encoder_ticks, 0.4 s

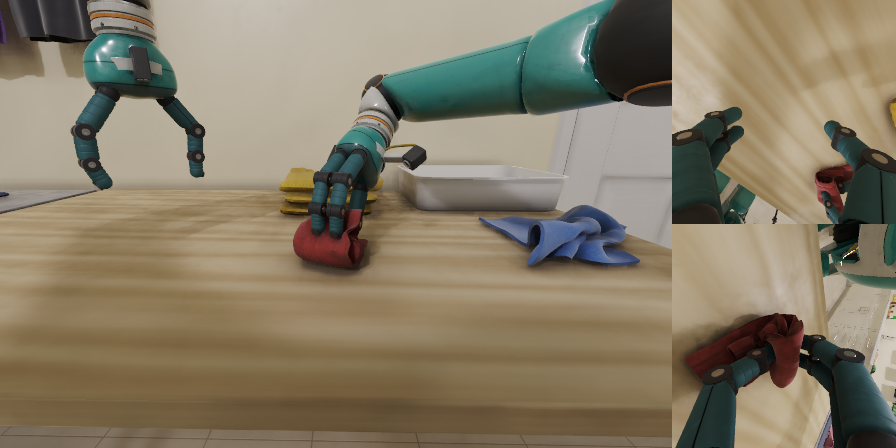R joints 104 27 -63 44 120 -107 -109, 505 4 820, -67 33 -67, -60 29 75, 11, tips 0 -14 144, 12 15 146, -12 14 146. L joints 109 70 -68 92 -84 94 4, 561 236 883, 0 -1 -100, 72 -69 1, 91, tips 0 54 146, 12 -54 147, -12 -54 147. Torso joints 360. Base. Head 0 17. Camera 185 0 927, 96 0 -30, 0 -100 0
3236,2356,1333,2551,3412,830,805,11,0,-14,144,12,15,146,-12,14,146,3287,2842,1278,3100,1092,3116,2095,91,0,54,146,12,-54,147,-12,-54,147,360,0,0,2048,2048,2244

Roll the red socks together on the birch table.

3233,2304,1346,2427,3441,770,770,0,0,-9,142,12,10,144,-12,10,144,3287,2843,1278,3100,1092,3116,2095,91,0,55,146,12,-54,147,-12,-54,147,360,0,0,2048,2048,2243
